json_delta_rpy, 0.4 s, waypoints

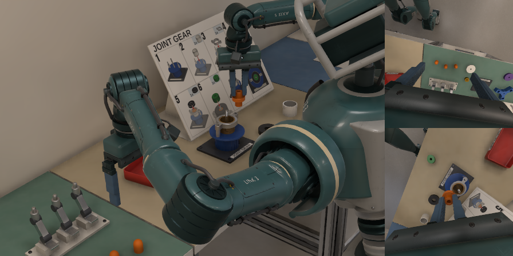R 455 -151 184, 0 0 -100, 70 71 0, 18. L 291 395 251, 0 0 -100, 0 100 0, 110. Base. Camera -476 1090 964, 58 -65 -50, -76 -65 -4

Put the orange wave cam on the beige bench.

{"right": {"position": {"x": -84.5, "y": -42.8, "z": -74.4}, "rotation": {"roll": 0.1, "pitch": 0.2, "yaw": 0.0}, "grip": 0.00}, "left": {"position": {"x": 0.1, "y": -0.1, "z": 0.1}}}
